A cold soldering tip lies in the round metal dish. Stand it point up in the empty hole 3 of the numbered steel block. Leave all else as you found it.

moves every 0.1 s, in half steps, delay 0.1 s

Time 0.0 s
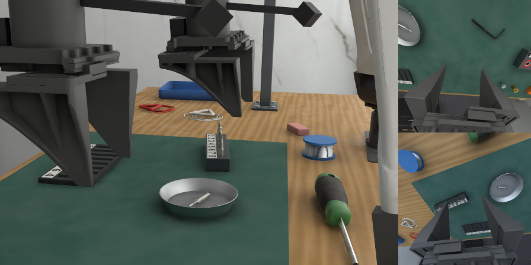C515 R514534408501600499472500404075 L480534346501600501472501404075

hold
R493500511500504500500 L503500506502504500500
R481500530500512500500 L507500515506512499496
R467502557500524500500 L515498531510522499500
R455502582500534500500 L522496544516534499496
R451502601500542500500 L527496554520540498500
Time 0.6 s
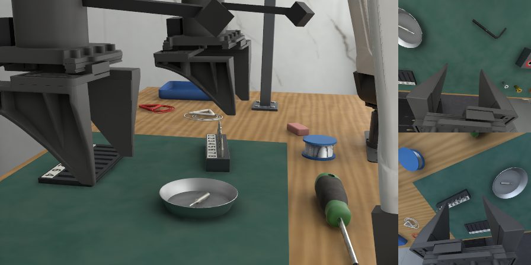C515 R510534414501600500464500407075 L481534349501600504465504407067

R452502613500546500500 L527496556522542500496
R459500618500546500500 L527498558522544502500
R465500622500548500500 L529498558522544504497
R473502621498548500500 L529498554522544504500
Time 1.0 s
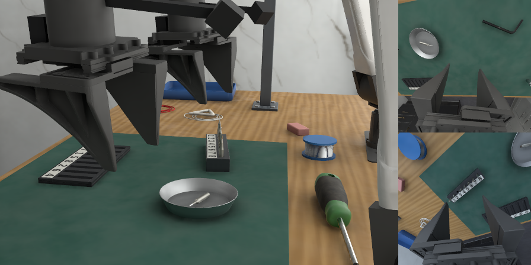C515 R503534434501600500442500419075 L485534358504599515443514419060

R483502624498548500500 L529498552524544504496
R493500625498548498500 L526498548524544504500
R501500626500548498500 L524500548524544504496
R511500625500550500500 L522502546524546504500
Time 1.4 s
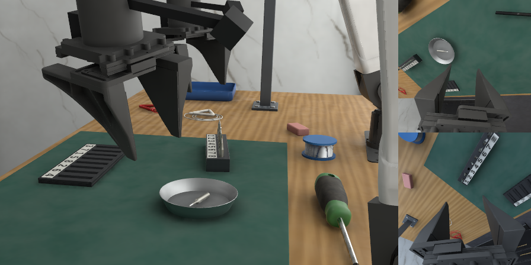C515 R501534455500600499422500437075 L489534367507596526425522438052

R521500625498550500500 L520502544525544506496
R528500610498544500500 L518502541525544508500
R526500586498536500500 L513502537525542508496
R519502554498526500500 L509502533527542510500
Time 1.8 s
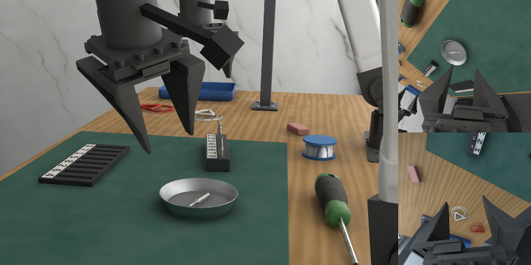C515 R504534476500600500409500459075 L492535374512593536411526462044

L507502530529542509496
R507502509 L507504528529540509500
L509506527527540512496
L510506525527540512500
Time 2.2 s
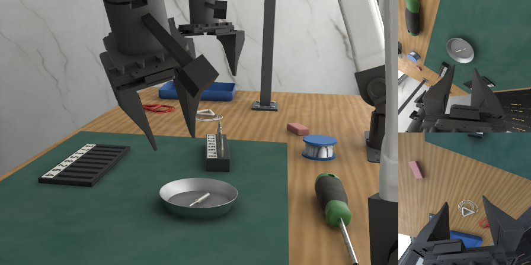C515 R506534481500600500406500467075 L492536378517587546404525488036

L512506523527540512496
L514506523527542512500
L516508523529542511497
L516510523529542513500
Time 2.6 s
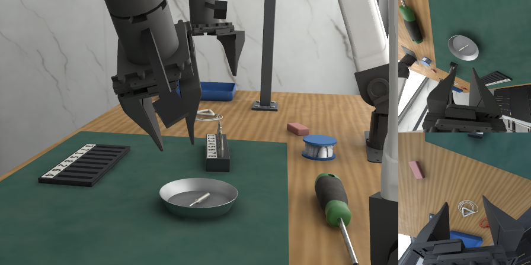C515 R506534481500600500406500467075 L493538382523581554403519513029

L518510520527540514496
L518510520527540514500
L522510520527540512500
L522516518525536510500
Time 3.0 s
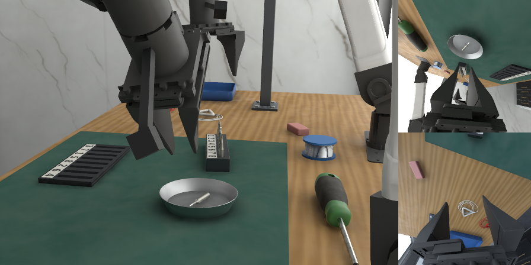C515 R506534481500600500406500467075 L495540385530575559408508537025

L520526516519526506500
L515534511512516505500
L513538507
L510534503
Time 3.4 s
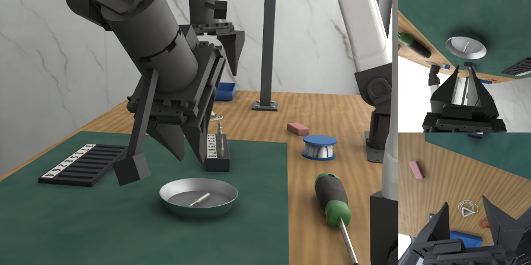C515 R506534481500600500406500467075 L498544387535570562413499550025

hold
hold
hold
hold
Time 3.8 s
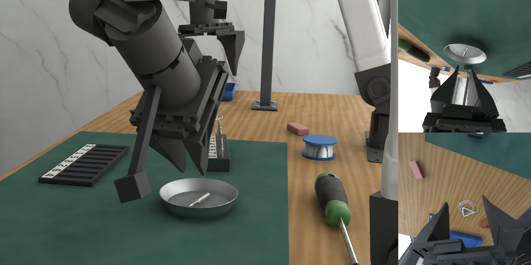C515 R506534481500600500406500467075 L498546387535570562413499550025

L506516503508510499500
L508524503512516503500
L510536503514518503500
L508540503510514501500
L504540502
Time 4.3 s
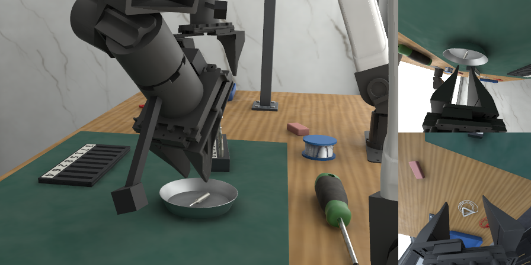C515 R506534481500600500406500467075 L499550388538567563418494556025

L500536500
L500530498
L502522498
L502516498
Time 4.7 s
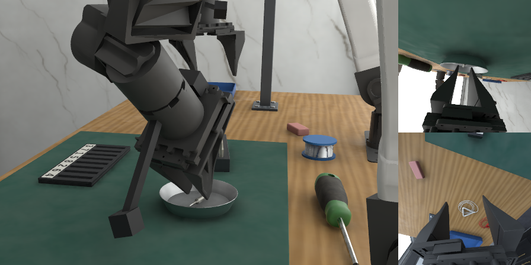C515 R506534481500600499406500467075 L499555388539566564419493558025

hold
hold
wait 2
L502508498502500498475
hold
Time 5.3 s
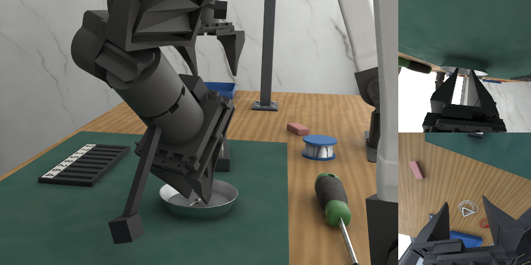C515 R506534481500600499406500467075 L499555389539566564419492558024

L502508496500500498500
hold
L502498496
L502478500
L500458504494502505500
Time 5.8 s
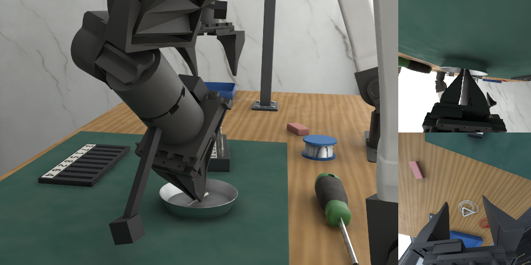C515 R506534481500600499406500467075 L499555389540566564419492558005

L497442514490508517500
L496432524485514532500
L501436532481520538500
L505442536482522540500
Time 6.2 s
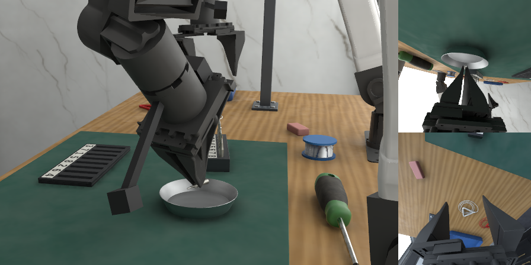C515 R506534481500600499406500467075 L500548390537574556423491563005

L508448539482522540500
L508454545479522538500
L509462549479522538500
L509470553477522538500
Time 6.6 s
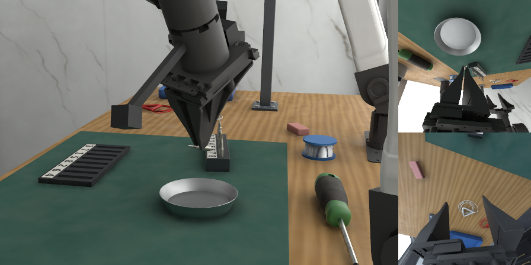C515 R506534481500600499406500467075 L501539397524587543434482573005

L509474555479524538500
L509476557479524538500
L509476559479524538500
L511478559481524538500
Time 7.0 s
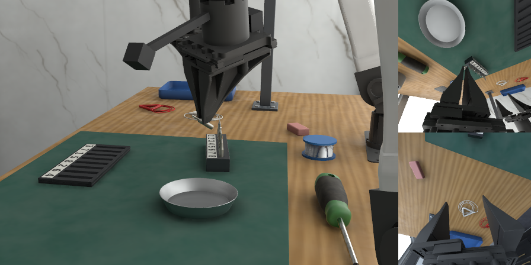C515 R506534481500600499406500467075 L502535406509595530449478583005

L511480559481526538500
L511484557481526538500
L509484559481526538500
L509486557481524538500
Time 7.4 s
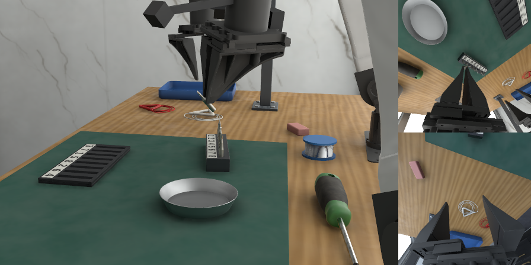C515 R506534481500600499406500467075 L503531416490598520466478592005

L507488558482524540500
L507492554484526540500
L507496552484526540500
L506500548484526540500
